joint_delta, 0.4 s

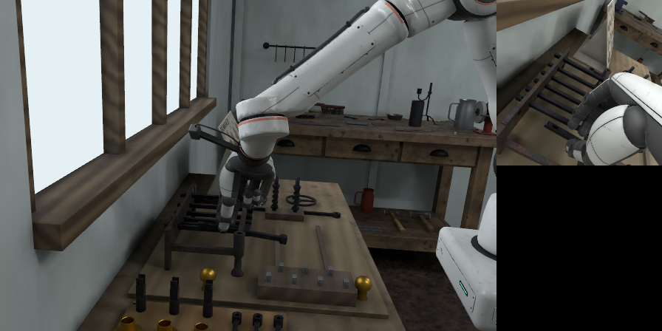R joints -14 26 105 -66 65 114, 656 0 114, 19 2 -98, 11 -99 0, 15, tips 21 48 177, 34 85 178, 9 84 178, -14 57 94, -30 56 85. Torso joints 511. Base. Camera 476 891 481, 15 -96 -26, -98 -16 5

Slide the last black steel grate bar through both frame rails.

R499505509493484525499t499500500i500500500m500500500r500501499l500500499 B500500500
